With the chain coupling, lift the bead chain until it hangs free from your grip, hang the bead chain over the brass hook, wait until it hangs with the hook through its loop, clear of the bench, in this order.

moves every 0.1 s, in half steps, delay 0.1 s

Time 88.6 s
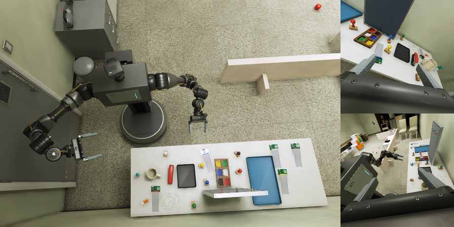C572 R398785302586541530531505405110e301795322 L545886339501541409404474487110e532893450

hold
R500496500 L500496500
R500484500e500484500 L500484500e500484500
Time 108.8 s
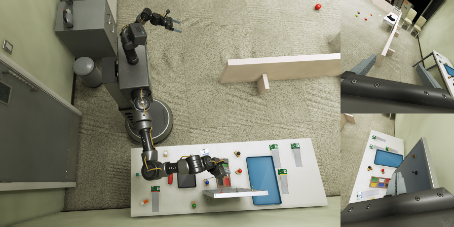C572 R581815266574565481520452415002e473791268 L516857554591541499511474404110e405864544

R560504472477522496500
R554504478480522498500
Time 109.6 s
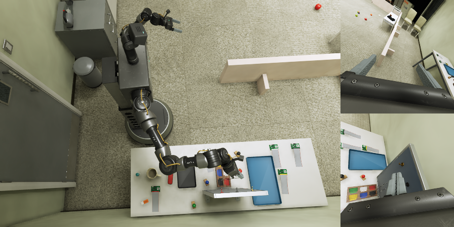C572 R598817260566556449500433426002e496796276 L516857555591541499511474404110e405864544

hold
R500500500
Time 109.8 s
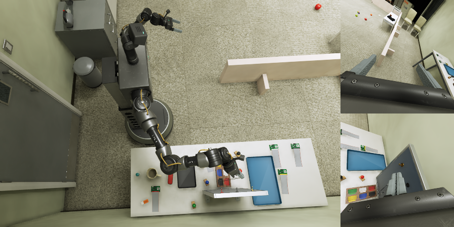C572 R599817260566555449499433426002e496796276 L516857554591541499511474404110e405864544

hold
hold
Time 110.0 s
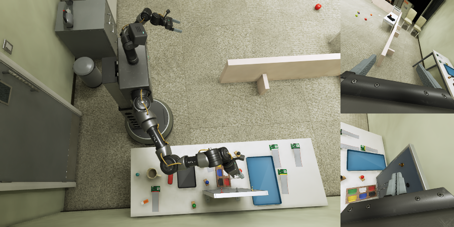C572 R599817260566555449499433426002e496796276 L516857554591541499511474404110e405864544

hold
hold
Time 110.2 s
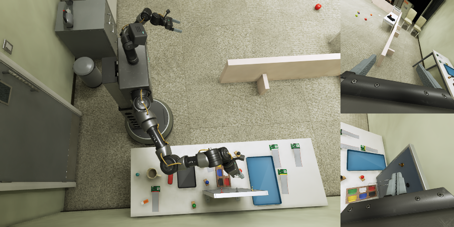C572 R599817260566555449499433426002e496796276 L516857554591541499511474404110e405864544

hold
hold
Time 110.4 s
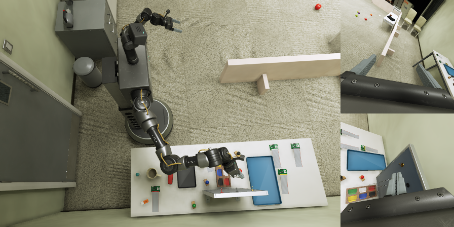C572 R599817260566555449499433426002e496796276 L516857555591541499511474404110e405864544

hold
hold
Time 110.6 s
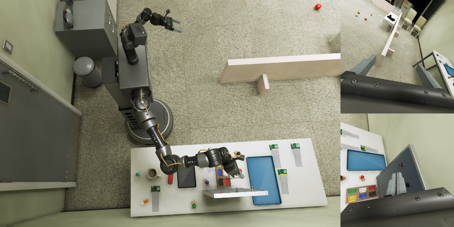C572 R599817260566555449499433426002e496796276 L516857555591541499511474404110e405864544

hold
hold
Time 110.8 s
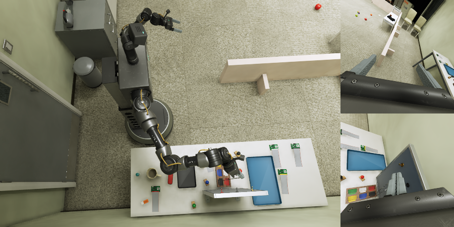C572 R599817260566555449499433426002e496796276 L516857555591541499511474404110e405864544

hold
hold
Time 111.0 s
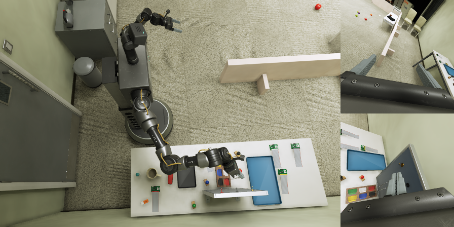C572 R599817260566555449499433426002e496796276 L516857554591541499511474404110e405864544

hold
hold
